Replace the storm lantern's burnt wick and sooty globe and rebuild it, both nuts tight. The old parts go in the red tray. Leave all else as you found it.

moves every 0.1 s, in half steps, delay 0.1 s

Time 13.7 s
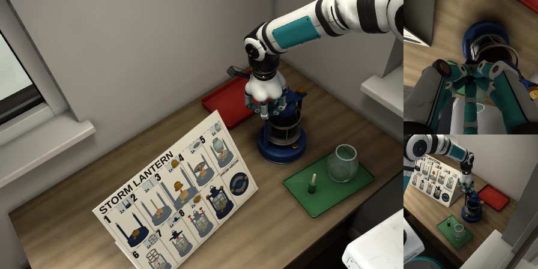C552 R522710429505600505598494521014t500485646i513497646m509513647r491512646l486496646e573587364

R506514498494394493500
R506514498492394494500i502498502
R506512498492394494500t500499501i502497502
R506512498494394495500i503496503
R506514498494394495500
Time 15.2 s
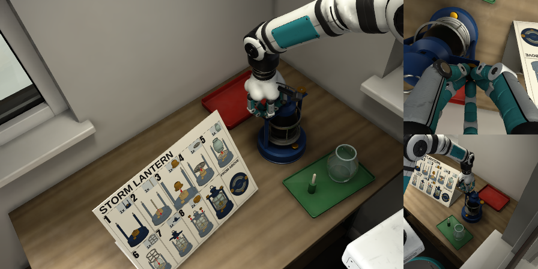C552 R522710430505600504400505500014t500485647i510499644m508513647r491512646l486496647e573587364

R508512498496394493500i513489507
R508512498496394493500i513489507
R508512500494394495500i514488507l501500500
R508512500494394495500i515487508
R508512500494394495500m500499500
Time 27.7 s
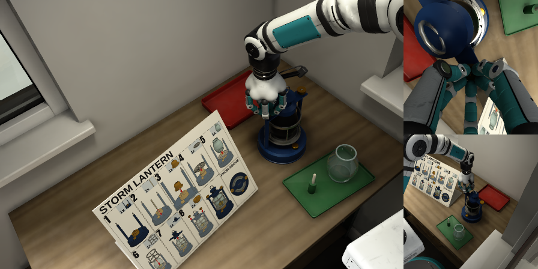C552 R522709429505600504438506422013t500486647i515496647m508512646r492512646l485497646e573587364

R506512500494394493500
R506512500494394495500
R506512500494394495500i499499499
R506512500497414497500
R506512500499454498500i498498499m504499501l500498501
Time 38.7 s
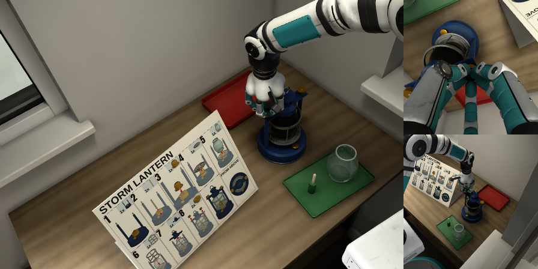C552 R523709429505600504421501562014t500486647i511498645m509512646r491513647l485495647e573587364

R506514498494396495500t500499500i511491506r500499500
R508514498494396493500i512491507l501501499
R508514498494396493500r499500500
R506514498494394495500t500499500i513490507l501501499
R508514498494394495500i514489507
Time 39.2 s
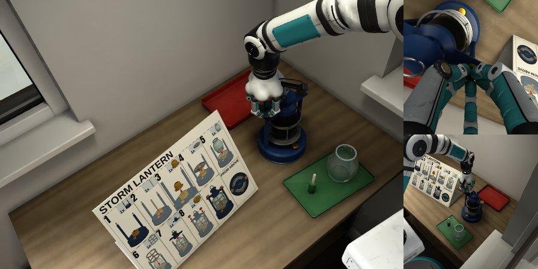C552 R522709429505600504404506471014t500485647i511498645m509513646r491512646l485496647e573587364

R508514498496396495500
R508514498496396495500i515489507
R506514498494400495500i515488507
R506514500496434495500
R506514500499474498500i515488507
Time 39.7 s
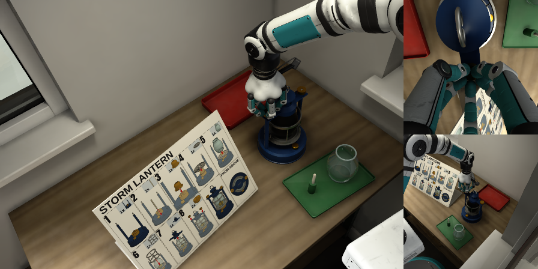C552 R522709429505600504465505407014t500485647i512497645m509513646r491512646l486496646e573587364

Ri515487507
Ri516487508l500499501
hold
R508512500t500498500i518487508m501501501r499502501l498498501
R508500500497498503500t500495500i522485507m503504501r497505501l494496501
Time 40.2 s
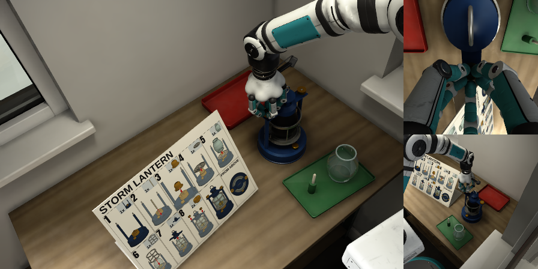C552 R522709429505600504469506405014t500485647i513496646m509512646r491512646l487497646e573587364

R509488502495496506500t500492499i527485505m505507500r495507500l489495500
R507488502494498508500t500493500i511497500
R504490499496500507500i495507496l495499500
R504500499497500505500i489509495m501502500
R504508499i490507496
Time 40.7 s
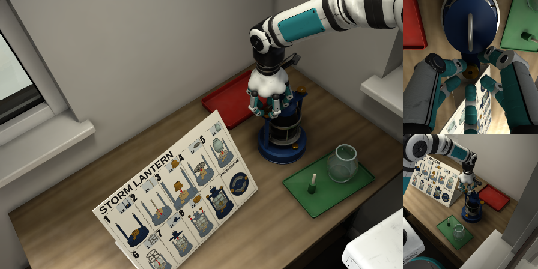C552 R523707429500600500470501405031t500476647i530487650m514519646r486519646l477492646e575586364

R504516499
R502516499
R502514499
R504512499
hold
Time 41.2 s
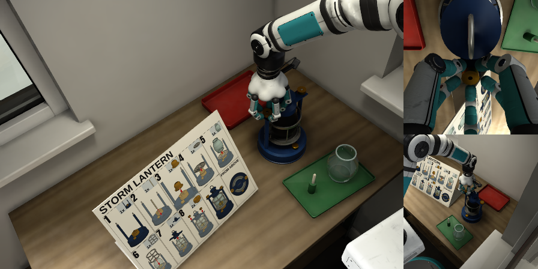C552 R523711429500600500470500405031t500476647i523492647m514519646r486519646l477493647e574587366

hold
Rt500502500i498501500m499499500r501499500l502501500
Rt500505500i495502500m497496500r503496500l505502500
Rt500505500
Rt500505500i495502500m497496500r503496500l505501500
Rt500501500i495502500m497496500r501500500l501500500
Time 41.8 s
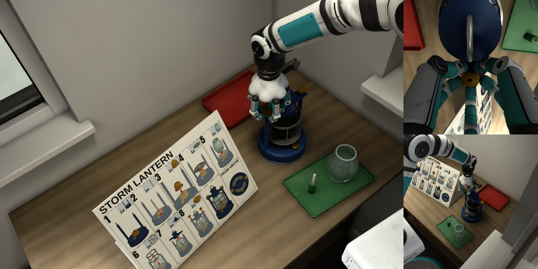C552 R523712429500600500470500404025t500480647i520493647m512517647r488517647l480494647e574587366

Rt500504498i496501498m498497498r503496498l505501498
Rt500507496i493502495m495493495r505492495l509503495
Rl510503494
Rl509503495
hold
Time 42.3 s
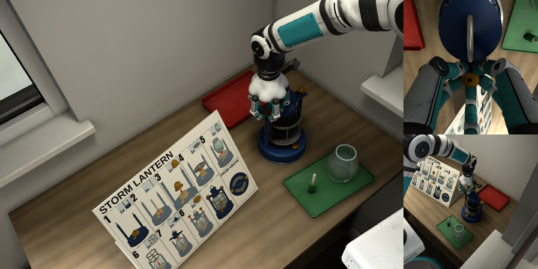C552 R523712429500600500470500404022t500481647i516494645m511515646r489516646l481494647e574587366

Ri495502498
hold
hold
R502492499
R502486499
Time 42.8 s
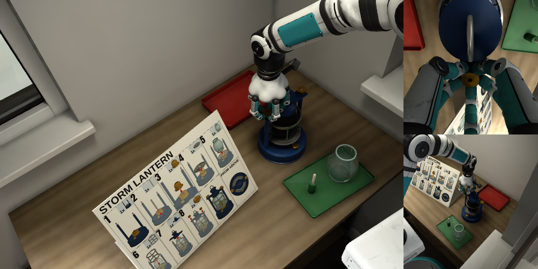C552 R523712429500600500470500404022t500481647i517494646m511515646r489516646l481494646e574587366

R504488499
hold
R502498499
hold
R502494499i495503497r503492496
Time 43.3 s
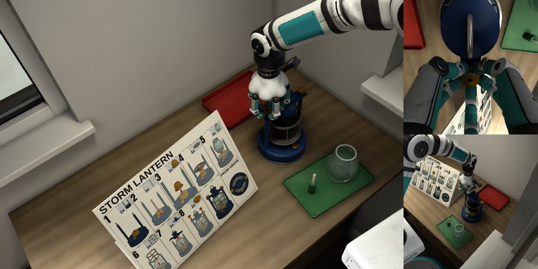C552 R523710429500600500470500405022t500481647i517494646m511515646r489516646l482494646e574587365

R504474499
R505450494500502500500
R504438472500520500500
R503440445500542500500
R504470420500564500500
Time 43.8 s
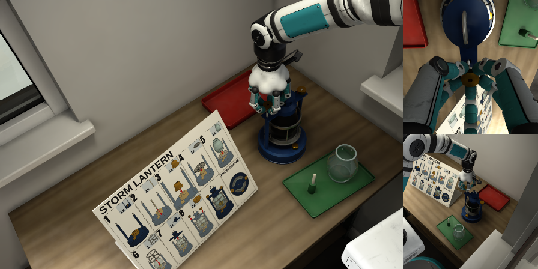C552 R523702427500600500464500407022t500481647i517495646m511515646r489516646l482494646e577583361

R504504405500578500500t500508496i493503497m494493496r504490495l510503495
R503534412498586501500i492503496m494492495r505489494l511504494
R503550426498588501500t500509496l512504494
R505560438498588501500m494491495r506489494
R505564444500588500500
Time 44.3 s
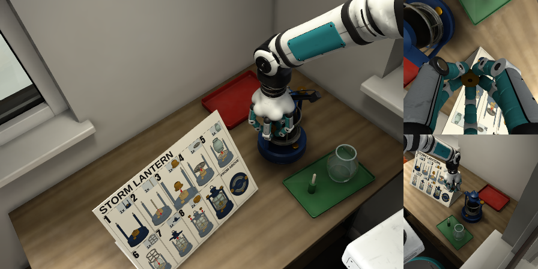C552 R524705405500600500412500453021t500481647i516495646m511515646r488515646l482494646e580577350

R504566451500588500500t500509495m494491494
R503566453500588500500
R502568458501588502500
R503572460499588502500
R503576462499588502500
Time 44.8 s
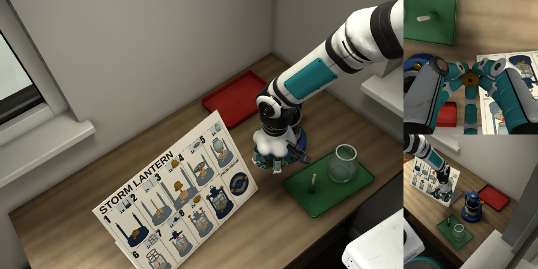C552 R524723391500600500406500534021t500481646i516495646m511515646r489515646l482494646e573581351

R503582462500588500500
R503592462500588500500
R503600462500584500500
R505598467501566502500
R504588478501544502500
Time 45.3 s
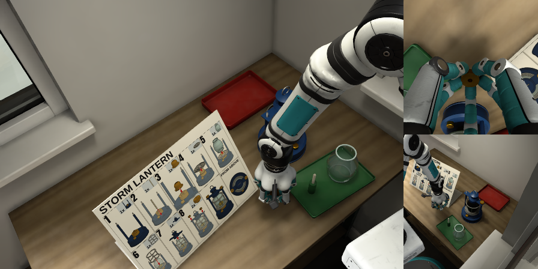C552 R524748381501600500461500592021t500481646i516495646m511515646r489515646l482494646e558592357

R503562489501524502500
R503534497
R504512499
R502502499t500508496i494502497m495493496r504490495l510505495
Rt500506497i496501498m497494497r503491496l508504496
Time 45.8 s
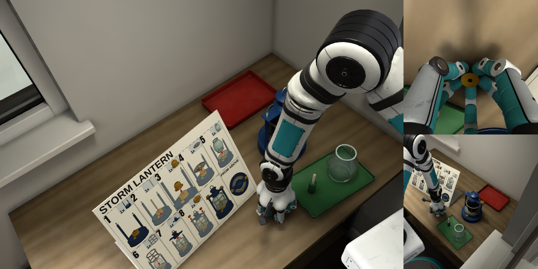C552 R524763378500600500481500598021t500481646i516495646m511515646r489515646l482494646e549603362

hold
hold
Rm496495497
Rt500504499i498501499m498497499r502496498l504502498
Rt500501500i500501500m499500500r500499500l501500500
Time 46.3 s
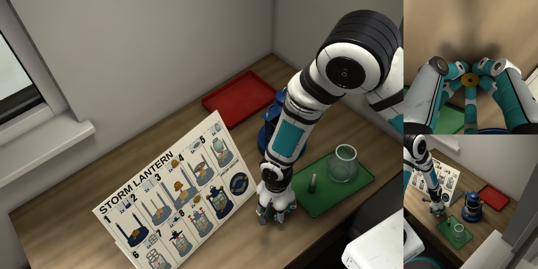C552 R524763378500600500481500598022t500481646i517494646m511515646r489516646l481494646e549603362

Rt500499500i501500500m501500500r500501500l499500500
Rm500500499r499500500
Rt500499499i501499499m501501499r499501499l499500499
Rt500499500i501499500l499500500
Rt500496500i503499500m502503500r497503500l496499500
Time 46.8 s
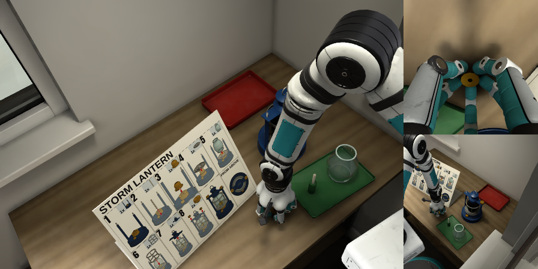C552 R524763378500600500481500598025t500479647i518494646m512516646r488517646l480494647e549603362

Rt500497500r498502500l497499500
Ri503499500
Ri503499500
R502486499
R502464499i502500501
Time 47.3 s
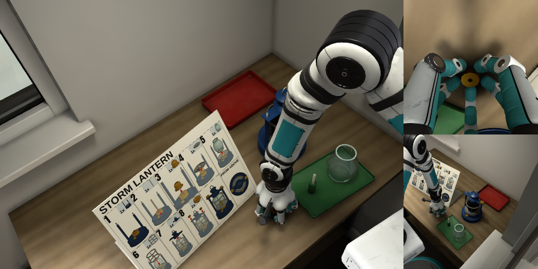C552 R524763378500600500481500598031t500476647i521493646m514519646r486519646l477493647e549603362

R506436505500510500500t500504500i498501501m499498501r502498501l503501500
R510406514500526500500t500502499i499501499m499499499r501499499l502500499
R512388528500544500500t500505498i494502497m496495497r504495497l507502497
R518384541498562501500t500502500i498501500m499499500r501498500l502500500
R521390550498576501500t500501500i499501500m499499500r501499500l501500500
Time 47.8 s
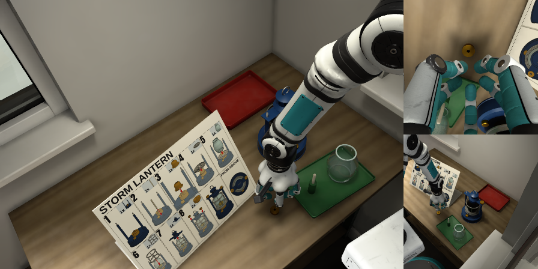C552 R525740383499600500505500600024t500480645i519494645m512516645r488517645l481494645e562589356

R522398554499582498500t500503498i496502498m497497498r503496498l504501498
R523404556499582498500t500500501i500500501m500500501r500500501l500500501
R523410556499582498500t500501500i499500500m500499500r501499500l501500500
R523418558499584498500t500503499i496501498m498497498r502497498l504501498
R526424561499584498500t500499501i501499501m501501501r499501501l499500501
